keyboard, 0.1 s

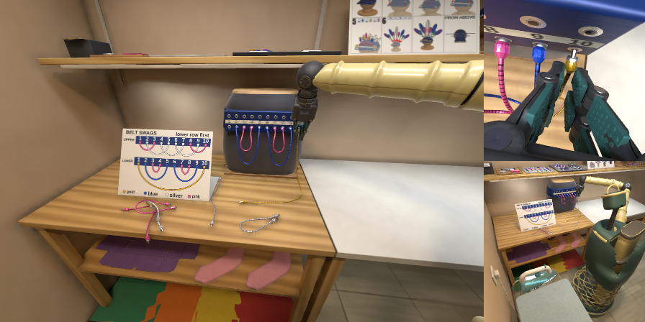R 238 224 667, 10 92 38, 97 0 -26, 12. Head -9 28. Camera 1290, 0 47 88, 100 0 0

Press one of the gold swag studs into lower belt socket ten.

> r1 s1 x3
